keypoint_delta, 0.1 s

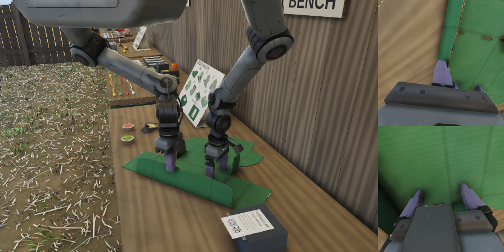R 94 596 922, 0 100 0, 53 0 85, 94. L -72 536 871, 0 100 0, 53 0 85, 0. Base. Camera 611, -1 40 92, 100 2 0

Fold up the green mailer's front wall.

R499509497498500496502500504 L464485479520500534478500466 B500500500
